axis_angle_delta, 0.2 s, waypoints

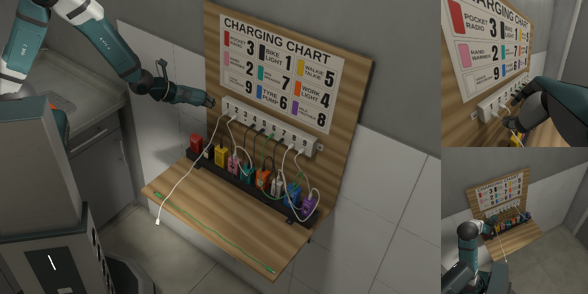R 110 -546 1141, 47 -48 -74, -59 -79 13, 14, tips 15 26 124, 15 68 126, 7 43 74. Base. Camera -1027 -404 1989, 73 -12 -67, -17 -99 0

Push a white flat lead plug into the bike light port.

position: -0.1 0.0 0.0; rotation: -0.05 0.11 -0.99 0.4; thumb: 0.0 0.0 0.0; index: -0.1 0.0 0.0; middle: 0.0 0.0 0.0
base: -15.6 -1.9 14.0
